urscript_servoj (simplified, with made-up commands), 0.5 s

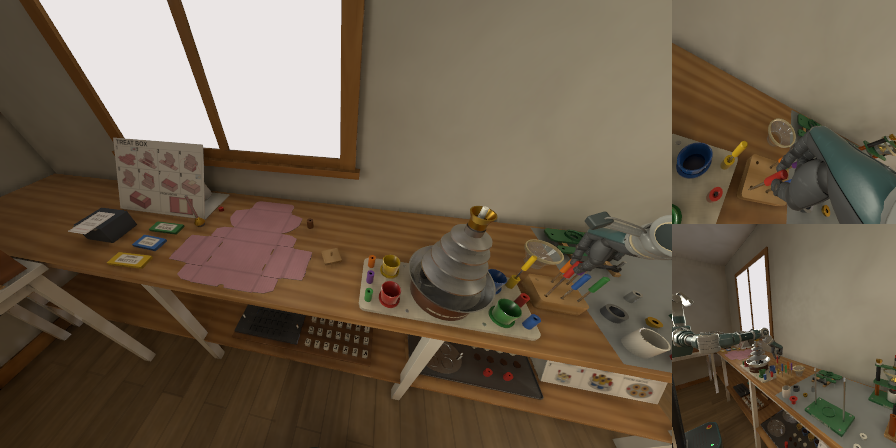R joints 84 74 -82 83 73 -58 26, 602 -469 179, 0 0 -100, 97 -23 0, 3, tips 15 32 124, 17 56 126, 7 44 66, -10 41 59, -21 40 54. Torso joints 678. Base. Camera 135 14 608, 73 18 -66, 23 -97 0
servoj([1.4632, 1.2828, -1.4338, 1.4405, 1.2662, -1.0043, 0.4576])
rq_move(248)
set_thumb([0.015, 0.032, 0.124])
set_index([0.017, 0.056, 0.126])
set_middle([0.007, 0.044, 0.066])
set_ring([-0.010, 0.041, 0.059])
set_little([-0.021, 0.040, 0.054])
set_torso([0.678])
set_base([0.000, 0.000, 0.0000])

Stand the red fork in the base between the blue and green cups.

servoj([1.4882, 1.3222, -1.4339, 1.6761, 1.1772, -1.0963, 0.6610])
rq_move(255)
set_thumb([0.016, 0.041, 0.122])
set_index([0.018, 0.048, 0.123])
set_middle([0.007, 0.045, 0.065])
set_ring([-0.010, 0.042, 0.058])
set_little([-0.021, 0.041, 0.053])
set_torso([0.681])
set_base([0.000, 0.000, -0.0001])
